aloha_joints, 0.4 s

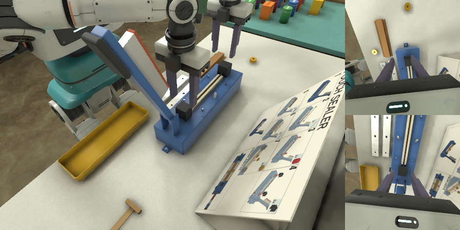R joints 118 -3 -115 61 -52 83 -39, 507 33 950, -1 0 -100, 100 7 -1, 57. L joints 122 54 -113 97 108 -92 -46, 463 306 946, 0 0 -100, 100 8 0, 58. Torso joints 269. Camera 804 -300 1385, -48 46 -75, 74 67 -6
[2.133, 0.944, -1.976, 1.697, 1.893, -1.598, -0.804, 0.45, 2.064, -0.059, -2.011, 1.058, -0.901, 1.455, -0.678, 0.45, 0.269]

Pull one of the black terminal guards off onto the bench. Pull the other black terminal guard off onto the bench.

[2.095, 0.840, -1.951, 1.600, 1.909, -1.585, -0.800, 0.45, 2.069, -0.058, -2.013, 1.068, -0.906, 1.447, -0.672, 0.45, 0.269]
